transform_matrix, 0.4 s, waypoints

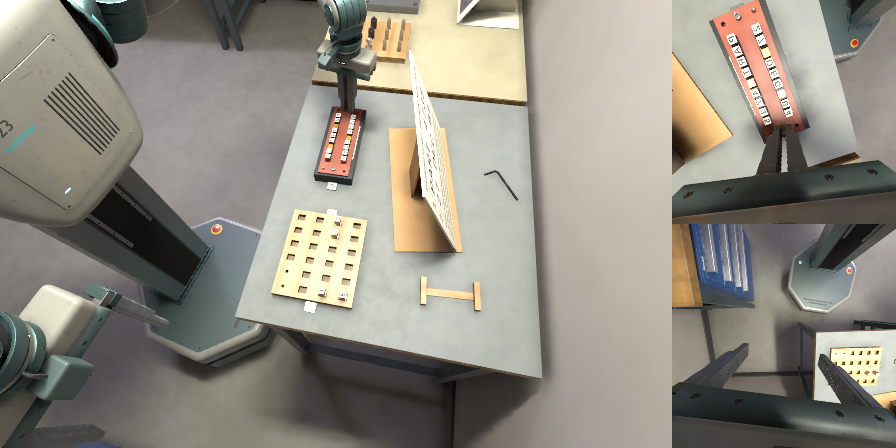R 393 -260 1074, 0 0 -100, 0 100 0, 128. L 416 465 853, 0 -1 -100, -100 4 0, 9. Base. Camera 677 -181 1540, -21 40 -89, 93 37 -5
right matrix: -1.000 0.000 -0.002 0.393 0.000 1.000 -0.001 -0.260 0.002 -0.001 -1.000 1.074; gripper: 0.128
left matrix: -0.041 -0.999 -0.003 0.416 -0.999 0.041 -0.005 0.465 0.006 0.003 -1.000 0.853; gripper: 0.009
base: 0.000 0.000 0.000

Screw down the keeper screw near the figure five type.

right matrix: -1.000 0.000 -0.002 0.393 0.000 1.000 0.000 -0.260 0.002 0.000 -1.000 1.074
left matrix: -0.906 -0.424 0.000 0.417 -0.424 0.906 -0.002 0.466 0.001 -0.002 -1.000 0.853; gripper: 0.000
